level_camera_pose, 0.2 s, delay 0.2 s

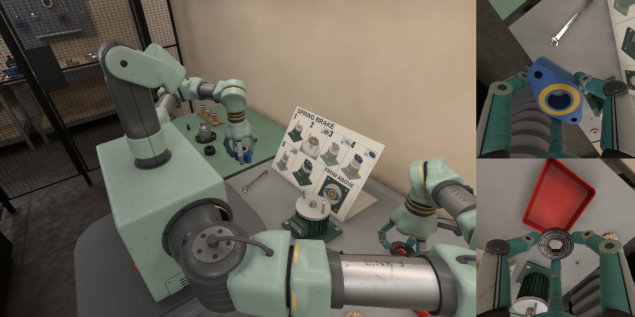R 364 624 433, -1 100 0, -86 0 -52, 52, tips 0 -35 146, 31 17 146, -28 17 146. L -45 543 807, 0 100 0, 86 0 51, 56, tips 0 39 147, 30 -17 146, -30 -15 146. Base. Camera 758, -6 57 82, 99 10 0
R591656358499600500414500448052t500500500i500500500m500500500 L489636452500600500586500551056t500500500i500500500m500500500 B500500500

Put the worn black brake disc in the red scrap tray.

R598671351499600500414499449038t500511497i486491496m513493496 L489635452500600500586500551040t500480494i490515495m505509497
